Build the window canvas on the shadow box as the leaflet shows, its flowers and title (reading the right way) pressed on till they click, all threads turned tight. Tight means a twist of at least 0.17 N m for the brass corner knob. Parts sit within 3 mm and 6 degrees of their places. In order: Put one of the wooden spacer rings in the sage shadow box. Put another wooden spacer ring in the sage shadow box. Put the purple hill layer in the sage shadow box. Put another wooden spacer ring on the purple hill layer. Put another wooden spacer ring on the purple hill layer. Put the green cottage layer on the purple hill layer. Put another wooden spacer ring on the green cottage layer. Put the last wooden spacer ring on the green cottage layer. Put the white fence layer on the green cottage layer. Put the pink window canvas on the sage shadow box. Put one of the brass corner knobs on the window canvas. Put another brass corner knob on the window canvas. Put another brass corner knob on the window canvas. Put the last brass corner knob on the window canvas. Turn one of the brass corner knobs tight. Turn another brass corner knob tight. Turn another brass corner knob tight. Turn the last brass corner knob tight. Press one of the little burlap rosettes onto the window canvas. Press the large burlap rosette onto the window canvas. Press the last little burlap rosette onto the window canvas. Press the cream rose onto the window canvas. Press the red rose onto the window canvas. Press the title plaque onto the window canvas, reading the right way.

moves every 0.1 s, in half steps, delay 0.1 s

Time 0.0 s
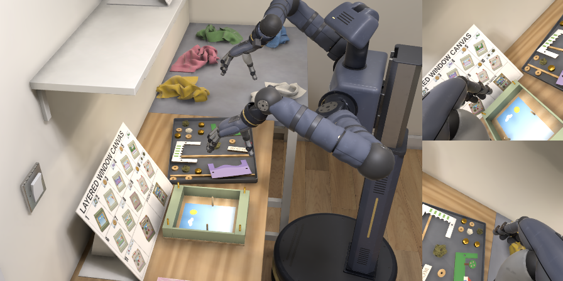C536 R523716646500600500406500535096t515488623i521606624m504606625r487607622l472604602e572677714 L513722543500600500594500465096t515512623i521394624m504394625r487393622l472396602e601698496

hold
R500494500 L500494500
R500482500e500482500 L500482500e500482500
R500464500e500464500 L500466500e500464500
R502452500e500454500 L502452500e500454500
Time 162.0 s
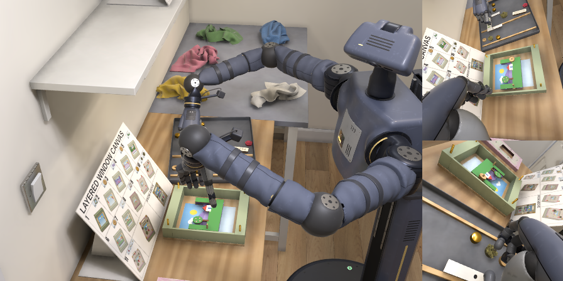C536 R480774616500600500486500401019t517523606i517571608m506543574r490540566l479539559e552709668 L495714486519597482531477408096t515512623i521394624m504394625r487393622l472396602e556688439

R434550473518512497500e437510429
R451534482514508499500
R475516492
hold
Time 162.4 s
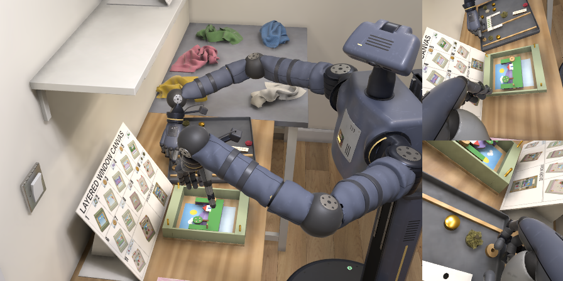C536 R466784611504599512478513403019t517523606i517571608m506543574r490540566l479539559e538712653 L494714486519597482531477408096t515512623i521394624m504394625r487393622l472396602e556688439

R500500502
hold
R500502500
R500512502500502502500
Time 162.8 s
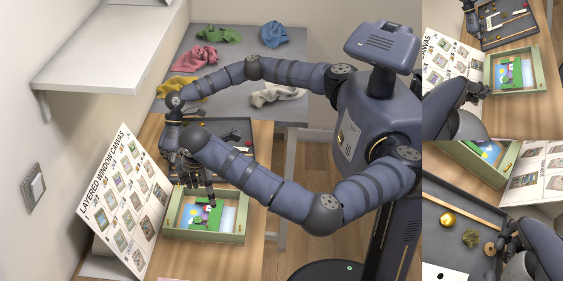C536 R465785611503599513478514403019t517523606i517571608m506543574r490540566l479539559e537713652 L495714486519597482531477408096t515512623i521394624m504394625r487393622l472396602e556688439

R500522504
R500524502
R500518500
R500510500
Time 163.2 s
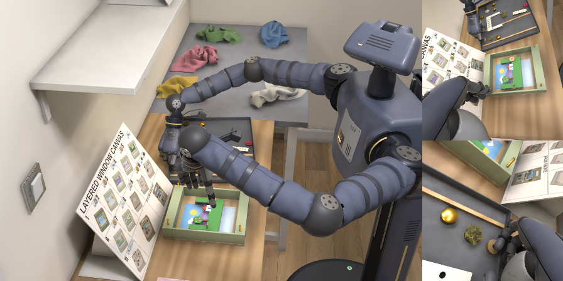C536 R465789612503599513477513404019t517523606i517571608m506543574r490540566l479539559e537714652 L495714486519597482531477408096t515512623i521394624m504394625r487393622l472396602e556688439

R502504502
R509504509
R517504517
R522504522
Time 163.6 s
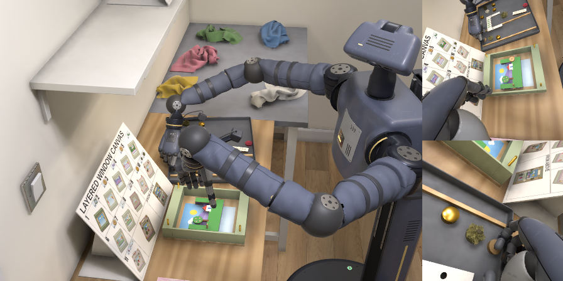C536 R465789612502599513477513404019t517523606i517571607m506543574r490540566l479539559e538715652 L495714486519597482531477408096t515512623i521394624m504394625r487393622l472396602e556688439

R524504522
R522504522502500498500
R520504522
R522504522
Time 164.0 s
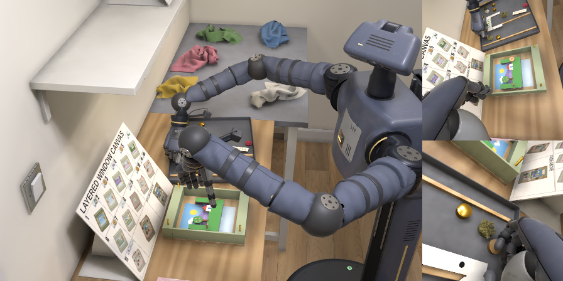C536 R470789616502599513477513404019t517523606i517571607m506543574r490540566l479539559e542714657 L495714486519597482531477408096t515512623i521394624m504394625r487393622l472396602e556688439

R522504522i499501501
R515504515
R506502506
R502496502
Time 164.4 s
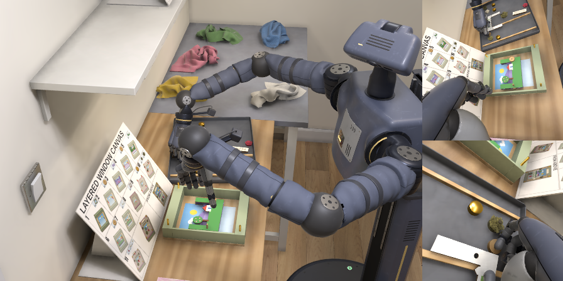C536 R473789620503599513477513404020t517523606i517571607m506543574r490540566l479539559e545714661 L495714486519597482531477408096t515512623i521394624m504394625r487393622l472396602e556688439

R500486500i500500501
R500472500e500482504
R502464500e502478506
R502474500i500499499
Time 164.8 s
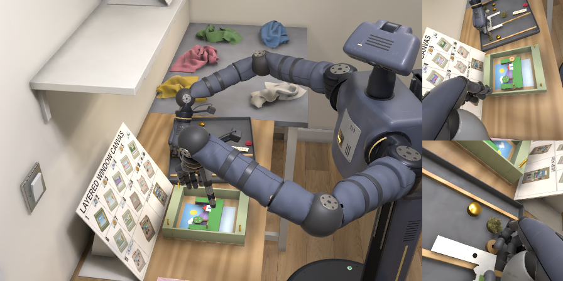C536 R473787620503599514477514404020t517523606i517572608m506543574r490540566l479539559e545712662 L494714486519597482531477408096t515512623i521394624m504394625r487393622l472396602e556688439

hold
hold
hold
hold
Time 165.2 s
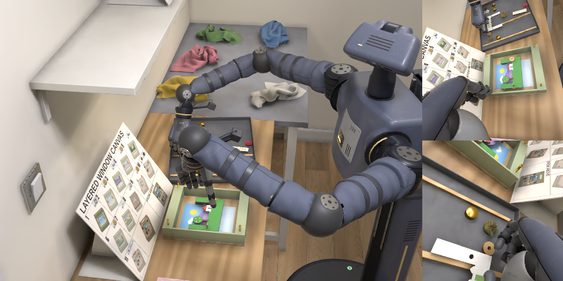C536 R474783620503599514477514404019t517523606i517571608m506543574r490540566l479539559e546710662 L495714486519597482531477408096t515512623i521394624m504394625r487393622l472396602e556688439

R500492500500508500500
R500488498498518502500
R498492496496536502500
R498502496496554502500
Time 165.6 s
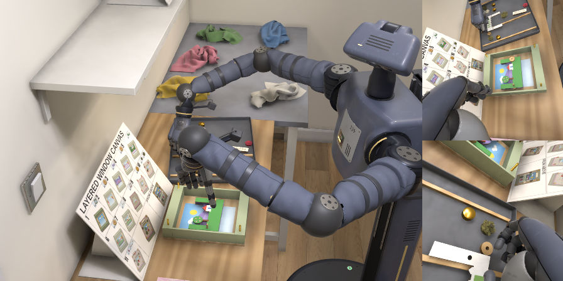C536 R473782620503599513471514405019t517523606i517571607m506543574r490540566l479539559e547710663 L495714486519597482531477408096t515512623i521394624m504394625r487393622l472396602e556688439

R498506494496564502500
R500508494496570504500e521480520
R498508494496570504500
R499506492496566504500
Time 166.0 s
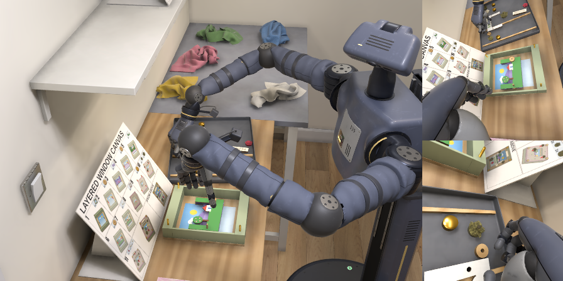C536 R473783618507599508433511427019t517523606i517571607m506543574r490540566l479539559e551707668 L495714486519597482531477408096t515512623i521394624m504394625r487393622l472396602e556688439

R501508492498564504500e506500504
R501508492498566506500e508520505
R501508492498568506500e504532500
R498508494500572506500e493526491
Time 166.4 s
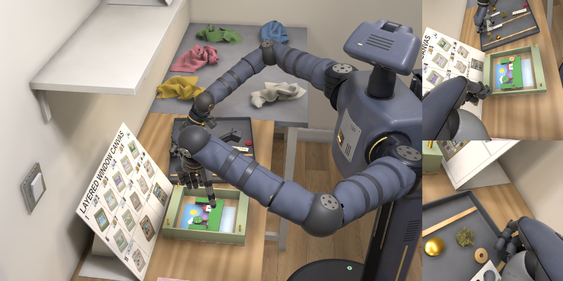C536 R473785616506600503406507466019t517523606i517571607m506543574r490540566l479539559e553707669 L495714486519597482531477408096t515512623i521394624m504394625r487393622l472396602e556688439

R497506492499572508500e481518483
R497506492499572508500e474514476
R499506492502562506500e472518472
R500506494502546502500e474512474
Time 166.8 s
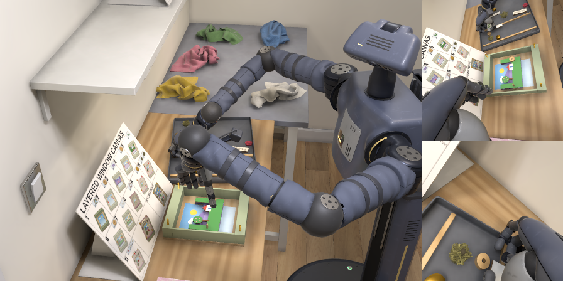C536 R473786615502600500402502517019t517523606i517571607m506543574r490540566l479539559e550712666 L495714486519597482531477408096t515512623i521394624m504394625r487393622l472396602e556688439

R500504496502528502500
hold
R500500500500504500500
hold
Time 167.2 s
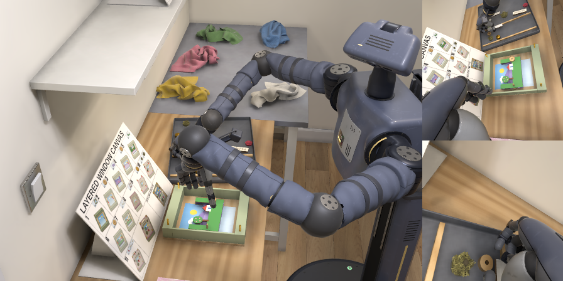C536 R472787614500600501408499539019t517523606i517571607m506543574r490540566l479539559e546713663 L495714486519597482531477408096t515512623i521394624m504394625r487393622l472396602e556688439

hold
R502506498
R502512498
R502516498
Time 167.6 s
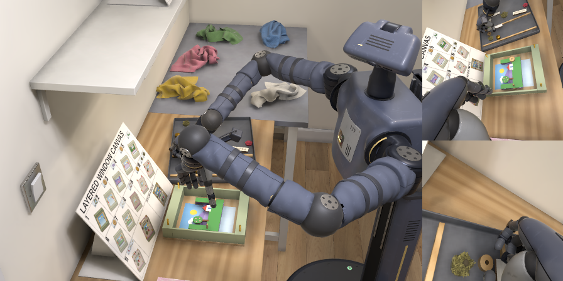C536 R473788614500600500408500540019t517523606i517571607m506543574r490540566l479539559e546714662 L495714486519597482531477408096t515512623i521394624m504394625r487393622l472396602e556688439

R500518500
R500516500
R500510500
hold
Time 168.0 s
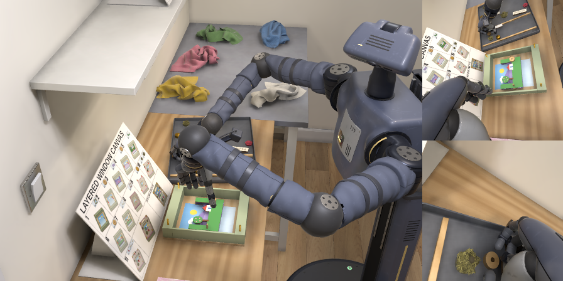C536 R473791614500600500408500540019t517523606i517571607m506543574r490540566l479539559e546715662 L495714486519597482531477408096t515512623i521394624m504394625r487393622l472396602e556688439

hold
hold
Rt501505500i501495500
hold
Ri501495500
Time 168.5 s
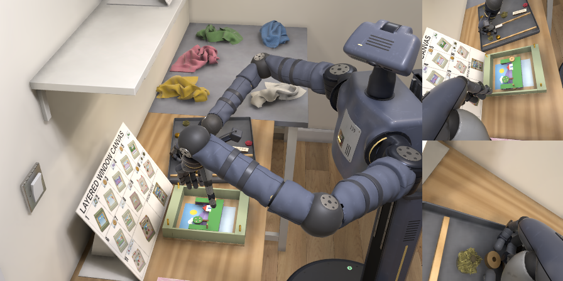C536 R473792614500600500408500540016t517525606i517568608m506543574r490540566l479539559e546715662 L495714486519597482531477408096t515512623i521394624m504394625r487393622l472396602e556688439

Ri500495500
Rt500501500i500495500
Rt500502500i500495500
Rt500499500i500499500
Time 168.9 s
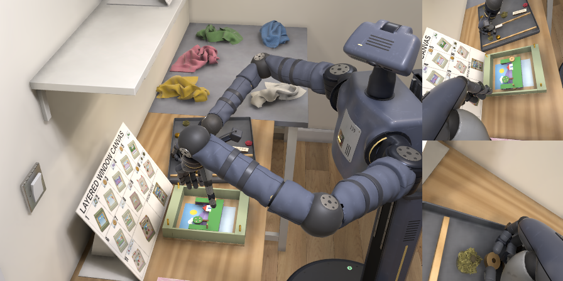C536 R473792614500600500408500540010t517528606i518562608m506543574r490540566l479539559e546715662 L495714486519597482531477408096t515512623i521394624m504394625r487393622l472396602e556688439

Rt500502499i500498498m500500498r500500498l500500499
Rm500500497r500500497l501500497
Rt500504499i500497499m500500497
Rt500502499m500500497r500500497l501501497
Ri501496499m500500497r500500497
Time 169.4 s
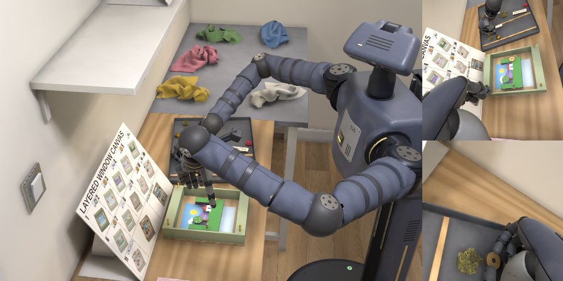C536 R473792614500600500408500540009t518529606i518563608m506543572r490540564l479539557e546715662 L495714486519597482531477408096t515512623i521394624m504394625r487393622l472396602e556688439

Rm500500497l500501498
R500494500
R500482500m500501498r500501498l500501498
R500464500
